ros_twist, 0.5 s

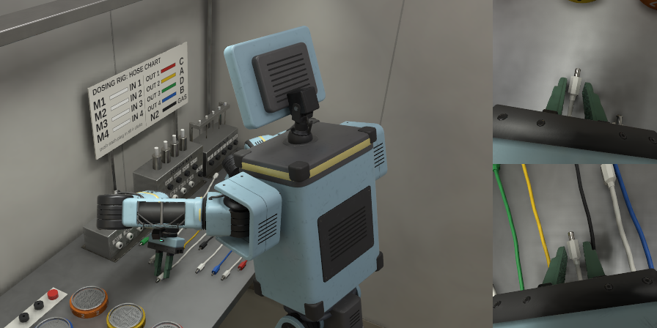R 459 -218 16, 14 -49 -86, -96 -27 0, 27. L 308 310 20, -30 44 -85, 94 27 -19, 27. Base. Camera -768 1066 1218, 59 -62 -51, -70 -71 4

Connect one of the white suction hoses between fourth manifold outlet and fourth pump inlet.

right_twist: {linear: {x: 0.000, y: 0.000, z: 0.000}, angular: {x: 0.00, y: 0.00, z: 0.00}}
right_gripper: {position: 0.000}
left_twist: {linear: {x: 0.000, y: 0.000, z: 0.000}, angular: {x: 0.00, y: 0.00, z: 0.00}}
left_gripper: {position: 0.000}
cmd_vel: {linear: {x: 0.000, y: 0.000}, angular: {z: 0.000}}
